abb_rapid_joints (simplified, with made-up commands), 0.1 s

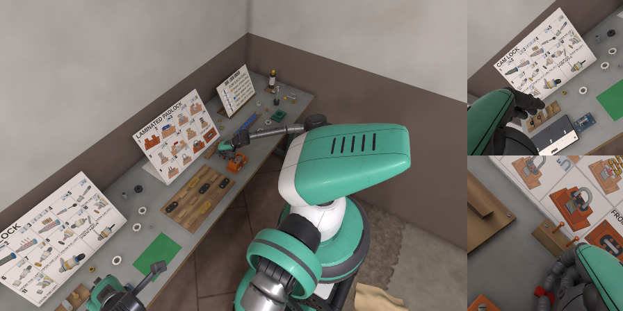R joints 62 55 -76 89 47 -43 37, 579 -256 -4, 0 -1 -100, 99 16 -1, 0, tips 18 35 106, 19 57 107, 6 43 67, -10 40 59, -21 40 54. L joints -1 67 63 114 81 -111 3, 328 498 381, 0 0 -100, -100 0 0, 96, tips 15 12 123, 21 -106 124, 4 -106 125, -13 -107 122, -28 -104 102. Torso joints 253. Base. Camera 12 469 1127, 37 -52 -77, -82 -57 0
T_ROB_R: MoveAbsJ [61.6,54.5,-76.2,89.1,47.5,-43.3,37.3], v10, fine, tool0;
T_ROB_R: g_MoveTo 0.5;
T_ROB_R: Set_thumb [17.8,34.7,105.7];
T_ROB_R: Set_index [19.2,56.9,107.2];
T_ROB_R: Set_middle [6.4,43.5,67.1];
T_ROB_R: Set_ring [-9.6,40.2,59.5];
T_ROB_R: Set_little [-21.4,40.0,53.8];
T_ROB_L: MoveAbsJ [-1.3,66.9,63.4,113.8,80.9,-110.8,3.0], v10, fine, tool0;
T_ROB_L: g_MoveTo 96.0;
T_ROB_L: Set_thumb [15.0,12.0,123.1];
T_ROB_L: Set_index [21.1,-105.7,124.2];
T_ROB_L: Set_middle [4.0,-106.2,125.3];
T_ROB_L: Set_ring [-12.5,-106.9,121.5];
T_ROB_L: Set_little [-28.2,-104.4,102.2];
Set_torso [253.1];
Set_base [0.0,0.0,0.0];

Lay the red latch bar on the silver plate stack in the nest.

T_ROB_R: MoveAbsJ [62.1,55.0,-75.9,90.0,47.9,-44.1,37.1], v40, fine, tool0;
T_ROB_R: g_MoveTo 0.3;
T_ROB_R: Set_thumb [18.4,38.2,104.0];
T_ROB_R: Set_index [19.6,54.1,106.1];
T_ROB_R: Set_middle [6.4,44.5,65.1];
T_ROB_R: Set_ring [-9.6,41.2,57.5];
T_ROB_R: Set_little [-21.4,41.0,51.8];
Set_base [-0.1,0.1,0.0];
